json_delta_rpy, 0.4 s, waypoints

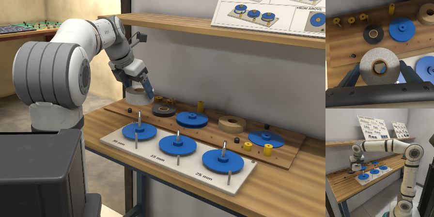R 504 -137 126, 34 -36 -87, -73 -68 0, 89. Base. Camera -397 -123 438, 92 -9 -38, -9 -100 3

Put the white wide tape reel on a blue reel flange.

{"arm": {"position": {"x": -58.3, "y": 1.3, "z": -7.8}, "rotation": {"roll": -0.1, "pitch": 0.5, "yaw": -0.5}, "grip": 0.71}, "base": {"forward": 0.3, "left": 0.0, "turn_left": 0.0}}
